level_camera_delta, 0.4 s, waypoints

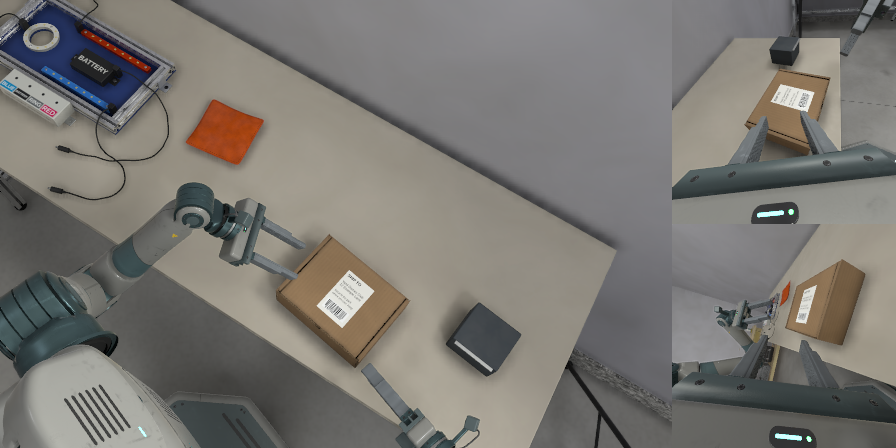R 166 1215 203, -59 25 77, 30 95 -9, 60. L 3 1215 447, 75 64 -16, -22 0 -98, 60. Base. Camera 2209, 7 91 40, 100 -8 0

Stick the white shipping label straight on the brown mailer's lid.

R500500499500500501500 L456475539500500500500 B500500500
